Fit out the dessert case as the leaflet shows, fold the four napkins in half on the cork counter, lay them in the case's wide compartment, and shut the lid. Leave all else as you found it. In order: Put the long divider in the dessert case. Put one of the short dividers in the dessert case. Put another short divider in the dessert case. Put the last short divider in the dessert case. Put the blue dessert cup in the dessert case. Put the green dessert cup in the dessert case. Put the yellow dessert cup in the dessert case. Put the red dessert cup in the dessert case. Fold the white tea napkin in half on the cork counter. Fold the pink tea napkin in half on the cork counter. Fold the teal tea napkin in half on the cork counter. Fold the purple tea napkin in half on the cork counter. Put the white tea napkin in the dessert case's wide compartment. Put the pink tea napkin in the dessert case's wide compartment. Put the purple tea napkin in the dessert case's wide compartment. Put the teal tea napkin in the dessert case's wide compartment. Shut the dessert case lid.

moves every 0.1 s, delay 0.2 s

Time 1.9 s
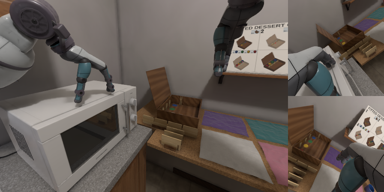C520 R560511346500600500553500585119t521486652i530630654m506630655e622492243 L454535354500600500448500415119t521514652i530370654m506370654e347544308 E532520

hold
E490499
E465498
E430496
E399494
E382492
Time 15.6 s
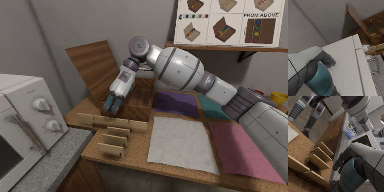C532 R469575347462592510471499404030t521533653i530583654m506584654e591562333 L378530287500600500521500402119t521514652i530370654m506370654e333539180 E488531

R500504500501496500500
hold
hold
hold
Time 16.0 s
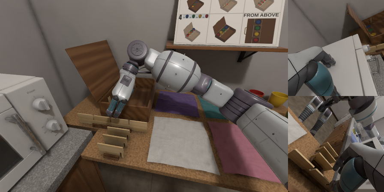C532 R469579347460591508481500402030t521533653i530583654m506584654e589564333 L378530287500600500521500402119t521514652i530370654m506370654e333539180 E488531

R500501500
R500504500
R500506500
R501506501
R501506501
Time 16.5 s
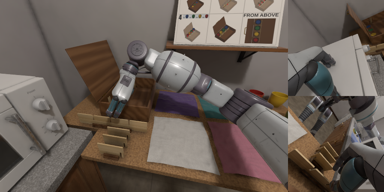C532 R469579347460591508481500402030t521533653i530583654m506584654e589564333 L377530287500600500521500402119t521514652i530370654m506370654e333539180 E488531

R500506500
R500506500
R500506500
R500506500
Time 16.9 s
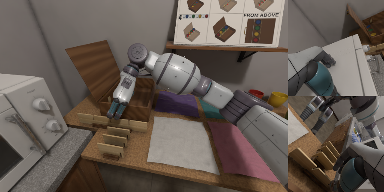C532 R469582347460591508481500402030t521533653i530583654m506584654e589565332 L377530287500600500521500402119t521514652i530370654m506370654e333539180 E488531

R500506500
R500506500
R500506501
R500506501
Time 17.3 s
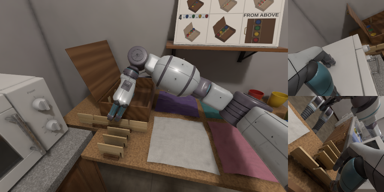C532 R469584347460591508481500402030t521533653i530583654m506584654e590567332 L377530287500600500521500402119t521514652i530370654m506370654e333539180 E488531

R500506500
R500506500
R500506500499500500500e501499500
R500506500e501499500
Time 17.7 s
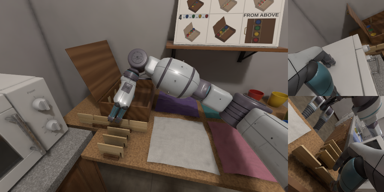C532 R469587347460591508481500402030t521533653i530583654m506584654e590568332 L377530287500600500521500402119t521514652i530370654m506370654e333539180 E488531

R501506500
R501507500
R500506501
R500506501
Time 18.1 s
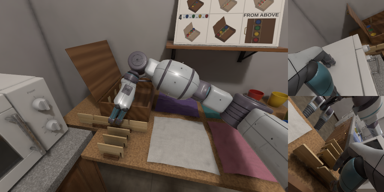C532 R469589347460591507481500402030t521533653i530583654m506584654e590569332 L378530287500600500521500402119t521514652i530370654m506370654e333539180 E488531

R500506500
R500506500
R500505500
R501506500
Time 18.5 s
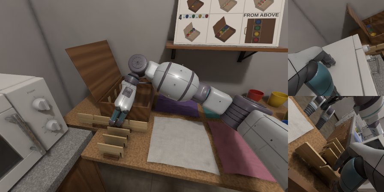C532 R470592347460591507481500402030t521533653i530583654m506584654e591570331 L377530287500600500521500402119t521514652i530370654m506370654e333539180 E488531

R501506500
R500506500
R500504500
R500502500
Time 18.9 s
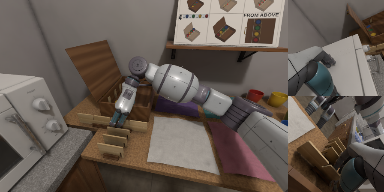C532 R470594347460591507481500402030t521533653i530583654m506584654e591571331 L377530287500600500521500402119t521514652i530370654m506370654e333539180 E488531

hold
hold
Rt501503500i500498500m500498500
Rt501504500i500496500m500496500
Rt500504500i500496500m500496500
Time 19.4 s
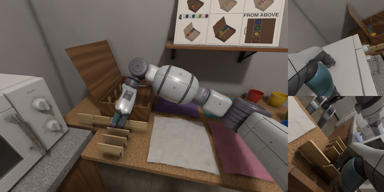C532 R470595347460591507481500402030t521533653i530583654m506584654e591572330 L377530287500600500521500402119t521514652i530370654m506370654e333539180 E488531

Rt500503500i500496500m500496500
Rt500503500i500496500m500496500
Rt500503500i500496500m500496500
Rt500503500i500495500m500496500
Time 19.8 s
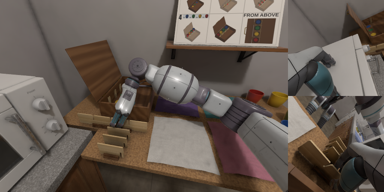C532 R470595347460591507481500402022t521537653i530579654m506580654e591572330 L378530287500600500521500402119t521514652i530370654m506370654e333539180 E488531

Rt500503500i500495500m500496500
Rt500503500i500495500m500496500
Rt500503500i500495500m500495500
Rt500503500i500495500m500495500
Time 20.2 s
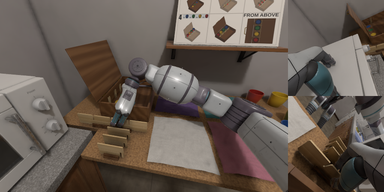C532 R470595347460591507481500402013t522541653i530573655m506574654e591572330 L377530287500600500521500402119t521514652i530370654m506370654e333539180 E488531

Rt500503500i500495500m500495500
Rt500503500i500495500m500495500
Ri500497499m500499500
Rt501514496i500491496m500497498
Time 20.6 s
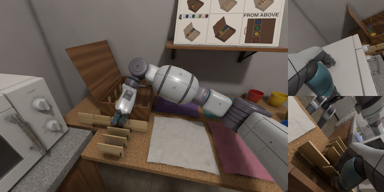C532 R470595347460591507481500402004t522544653i530568655m506568654e591572330 L377530287500600500521500402119t521514652i530370654m506370654e333539180 E488531

Rt502525490i499484492m500494496
Rt503528488i499481491m500492495
hold
Rt503527489i500479491m501490496
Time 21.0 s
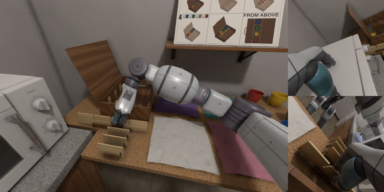C532 R470595347460591507481500402000t522546653i530567654m506567654e591572330 L378530287500600500521500402119t521514652i530370654m506370654e333539180 E488531

hold
hold
hold
hold
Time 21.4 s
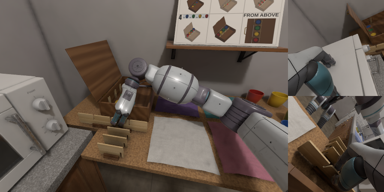C532 R470595347460591507481499402000t522547652i532566655m506566654e591572331 L378530287500600500521500402119t521514652i530370654m506370654e333539180 E488531

R501498501
R500496501
R500494501
R500493501
R501493501
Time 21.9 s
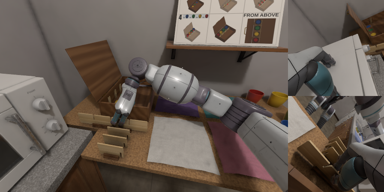C532 R470594347460591507481499402000t523547653i533566655m506566654e591572331 L378530287500600500521500402119t521514652i530370654m506370654e333539180 E488531

R501493500
R500494500
R500493500
R500494500
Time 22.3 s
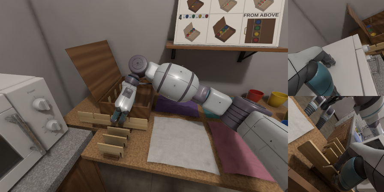C532 R470592347460591507481499402000t523547653i533566655m506566654e591571331 L378530287500600500521500402119t521514652i530370654m506370654e333539180 E488531

R500493500501500500500
R500494500
R500493500
R500494500e501494501
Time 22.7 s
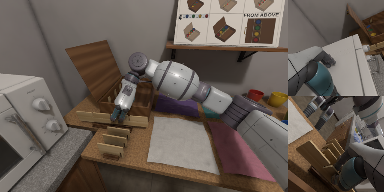C532 R470589347460591507481500402000t522546653i533565654m506567655e590570331 L378530287500600500521500402119t521514652i530370654m506370654e333539180 E488531

R500494500t505528488m501490494
R500496500
hold
hold
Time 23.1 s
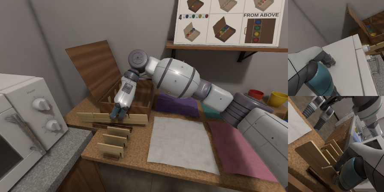C532 R470587347460591508481500402000t520546653i533565654m506567655e590567332 L377530287500600500521500402119t521514652i530370654m506370654e333539180 E488531

hold
R504497499t507528488
R508492498
R515486496500501500500
R520481495500502500500
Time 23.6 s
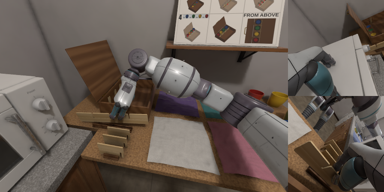C532 R470586347460591508481500402000t521547652i533565654m506567654e591567332 L378530287500600500521500402119t521514652i530370654m506370654e333539180 E488531

R524477494500502500500
R525476494500502500500e522488494
R525478495499503500500e523488493
R523480496499504500500e522490492
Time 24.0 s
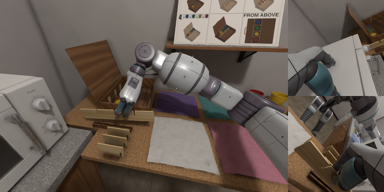C532 R478579346460591509479501402000t521547652i533565654m506567654e597565330 L377530287500600500521500402119t521514652i530370654m506370654e333539180 E488531

R520485499499507500500e521493491
R516490503500510500500t508528488m501489494
R513495506500513500500
R511497507500514500500
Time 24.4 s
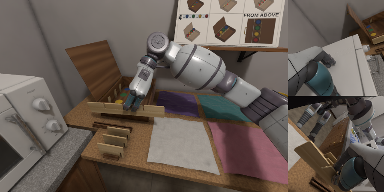C532 R487571344461591511473500404000t521547652i533565654m506567654e606561327 L377530287500600500521500402119t521514652i530370654m506370654e333539180 E488531

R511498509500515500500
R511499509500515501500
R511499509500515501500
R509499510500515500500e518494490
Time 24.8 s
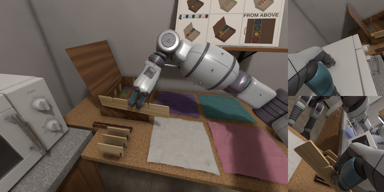C532 R492569347464592518455500411000t521547652i533564654m507567654e614560323 L377530287500600500521500402119t521514652i530370654m506370654e333539180 E488531

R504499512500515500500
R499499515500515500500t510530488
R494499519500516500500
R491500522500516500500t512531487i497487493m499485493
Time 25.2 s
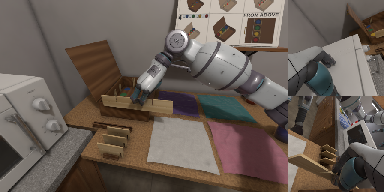C532 R496569352468591525437500422000t520545653i532562653m507569655e620558319 L377530287500600500521500402119t521514652i530370654m506370654e333539180 E488531

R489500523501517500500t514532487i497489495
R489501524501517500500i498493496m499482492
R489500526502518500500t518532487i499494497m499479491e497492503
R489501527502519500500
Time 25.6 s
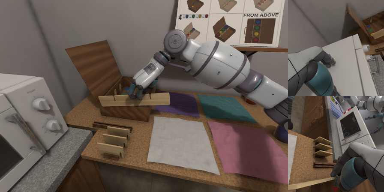C532 R493568359474592529424499435003t516544653i530558651m508577657e619557321 L378530287500600500521500402119t521514652i530370654m506370654e333539180 E488531

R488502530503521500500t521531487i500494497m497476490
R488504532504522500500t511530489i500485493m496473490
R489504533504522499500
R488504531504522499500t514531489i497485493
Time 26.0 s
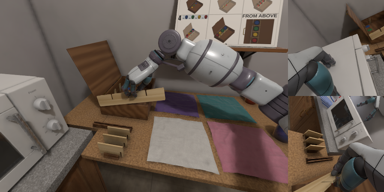C532 R488568368479593531413497450012t513543652i530564654m509586660e615555324 L377530287500600500521500402119t521514652i530370654m506370654e333539181 E488531

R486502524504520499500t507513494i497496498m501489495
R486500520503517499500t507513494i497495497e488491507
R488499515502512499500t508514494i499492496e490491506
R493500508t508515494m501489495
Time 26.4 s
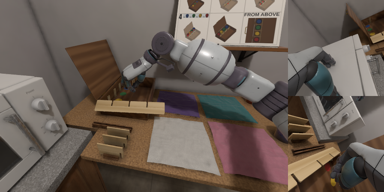C532 R483569379489592537404499473000t516559648i530555650m505567654e611553325 L378530287500600500521500402119t521514652i530370654m506370654e333539180 E488531

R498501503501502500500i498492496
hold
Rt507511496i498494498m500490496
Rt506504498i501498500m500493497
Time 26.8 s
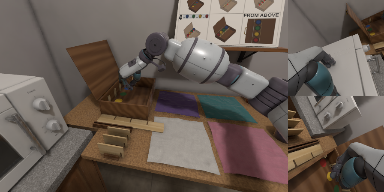C532 R481569383494592539401500484000t517559648i532554650m506568655e608551327 L378530287500600500521500402119t521514652i530370654m506370654e333539180 E488531

Rt506499500i502501501m500495498
R501500499500499500500t504492501i502509503m500502499
R504500497499497500500t502474505i503527507m499519502
R508500492499493499500t499458505i505546507m499535503
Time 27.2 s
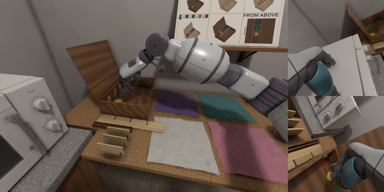C532 R480569383494591540401500484000t516558648i530555651m505568655e608551327 L377530287500600500521500402119t521514652i530370654m506370654e333539180 E488531

R512501489499490499500t500465503i504543503m500534500
R514500486499488499500t502473500i499521499
R514500485498487499500i497511497
R514501485498486499500t503492500i496505498
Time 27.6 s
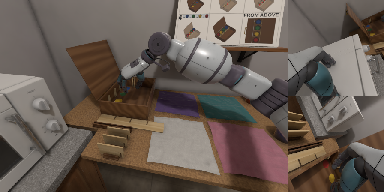C532 R483569380491592538403501475054t516523653i535595658m505598657e610552326 L378530287500600500521500402119t521514652i530370654m506370654e333539180 E488531

R515502485498486499500t502498500
R515501485498486499500
R515501485498486499500e507500496
R515501485498486498500
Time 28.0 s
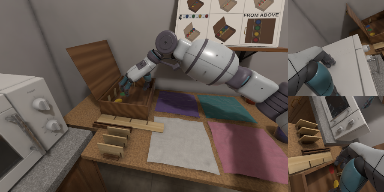C532 R489569374485593534410501457076t519510652i531606655m505606655e614554324 L377530287500600500521500402119t521514652i530370654m506370654e333539180 E488531

R515501485498486498500t501501501i499499500m501499499
R514500485498486499500
R515501485498486499500
R515501485497486498500
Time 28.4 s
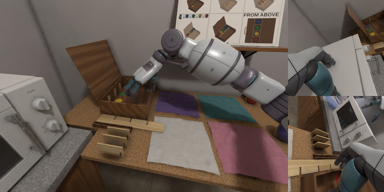C532 R494569368481593530418501442076t520510652i531606655m505606655e617555322 L378530287500600500521500402119t521514652i530370654m506370654e333539180 E488531

R515501485498486498500
R514501486498486498500
R513503486498487497500
R511505489497487496500e497498502
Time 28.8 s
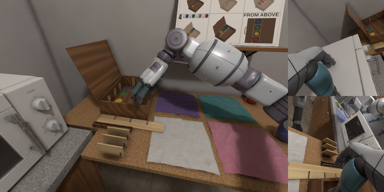C532 R501570361476594523433501426074t521511653i530605655m506605654e619556321 L378530287500600500521500402119t521514652i530370654m506370654e333539180 E488531

R509508491496487494500
R507509493496488493500
R506510493497488493500
R506510493497488493500
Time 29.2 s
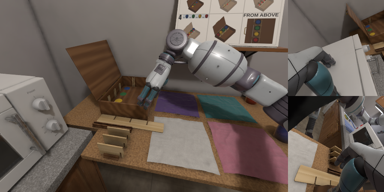C532 R506572356476596515448501414074t521511653i530605655m506605654e618556321 L377530287500600500521500402119t521514652i530370654m506370654e333539180 E488531

R507510493497488493500
R506511494497489493500
R505512495497490493500
R503516496497492493500e491500505
